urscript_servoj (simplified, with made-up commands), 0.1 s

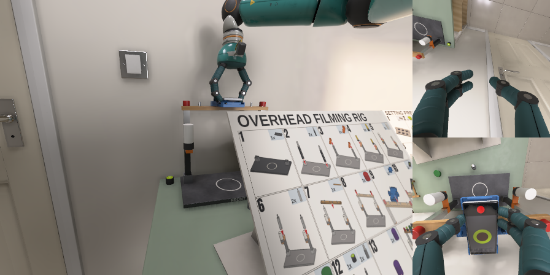R joints 103 98 -72 89 -75 100 140, 458 -469 305, 3 0 -100, 55 83 2, 54, tips 0 -36 145, 12 35 147, -12 35 147. L joints 149 -11 96 48 103 109 64, 576 -2 532, 38 -18 -91, 42 91 0, 28, tips 0 23 145, 12 -22 147, -12 -22 147. Torso joints 450. Base. Head -46 11. Camera 170 -67 268, 69 -70 -18, -72 -70 0
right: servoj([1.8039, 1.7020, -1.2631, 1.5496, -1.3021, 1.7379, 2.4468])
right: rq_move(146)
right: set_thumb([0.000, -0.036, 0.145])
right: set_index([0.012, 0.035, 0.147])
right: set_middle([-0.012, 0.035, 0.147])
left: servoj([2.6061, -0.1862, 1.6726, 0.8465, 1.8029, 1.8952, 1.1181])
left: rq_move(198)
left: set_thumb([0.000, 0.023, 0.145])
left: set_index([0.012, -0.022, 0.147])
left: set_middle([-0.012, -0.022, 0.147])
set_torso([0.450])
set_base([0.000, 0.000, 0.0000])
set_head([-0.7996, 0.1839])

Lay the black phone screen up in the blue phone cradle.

right: servoj([1.8045, 1.7025, -1.2623, 1.5504, -1.3026, 1.7381, 2.4474])
right: rq_move(173)
right: set_thumb([0.000, -0.037, 0.145])
right: set_index([0.012, 0.034, 0.147])
right: set_middle([-0.012, 0.034, 0.147])
left: servoj([2.6061, -0.1866, 1.6726, 0.8476, 1.8028, 1.8954, 1.1174])
left: rq_move(199)
set_base([0.000, 0.000, 0.0001])
set_head([-0.7977, 0.1852])
